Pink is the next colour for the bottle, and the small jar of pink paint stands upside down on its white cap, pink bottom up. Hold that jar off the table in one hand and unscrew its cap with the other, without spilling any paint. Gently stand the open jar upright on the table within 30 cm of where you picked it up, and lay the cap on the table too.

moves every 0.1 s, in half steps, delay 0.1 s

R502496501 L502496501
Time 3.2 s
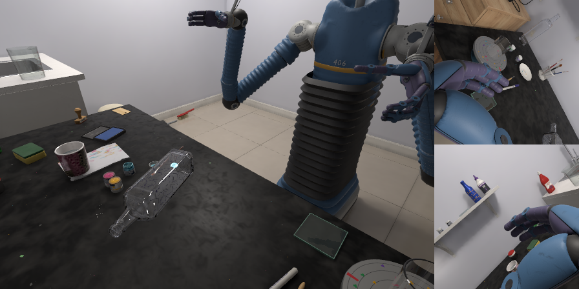C531 R490510507483504402402492517116t515473639i523611642m506611642r489611637e520625598 L588542382401512488484457589116t515527639i523389642m506389642r489389637e697631420

Ri499500500m500498500
Ri497500500m499475498r500488501
Ri495500500m499442479r499450491
Ri494500500m500433453r500428464
Ri495500500m501455450r502440437
Rm502482463r502472446
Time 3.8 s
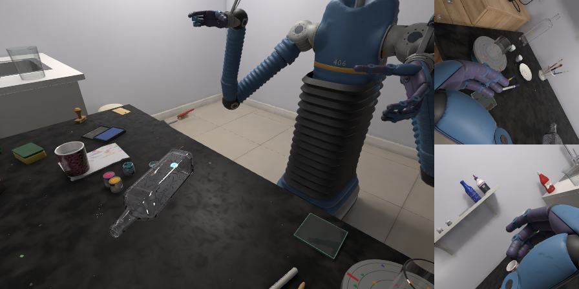C531 R490510506483504402402492517093t515473639i518611642m505552619r489559626e520625598 L588542382401512488484457589116t515527639i523389642m506389642r489389637e697631420

Rm501496484
Rm500499492r501500492
Rm500500497
Li499500500m500502500
Li497500500m499521499r500512501
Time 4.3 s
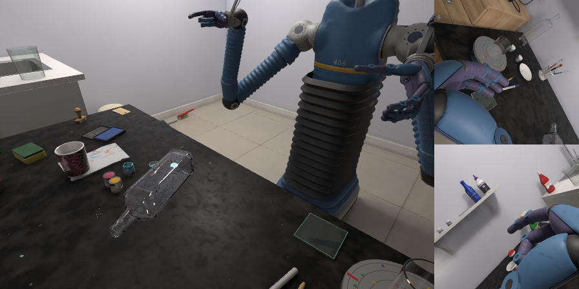C531 R490510506483504402402492517085t515473639i515611642m506534581r491531571e520625598 L588542382401512488484457589116t515527639i523389642m506389642r489389637e697631420

Li495500500m499554482r499550491
Li494500500m500567458r500572464
Li495500500m501549443r502560437
Lr502528446
hold
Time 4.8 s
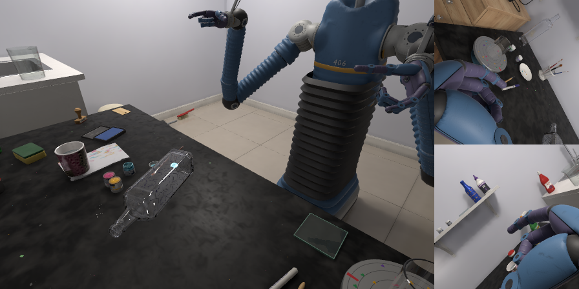C531 R490510506483504402402492517085t515473639i515611642m507534580r491532571e520625598 L588542382401512488484457589087t515527639i516389642m505461600r490463600e697631420

Lm500501495r501500492
hold
R502504501e510516483 L502504501e482518515
R500518500e521540454 L502520501e449548533
R498538499e524562433 L500538500e425572543
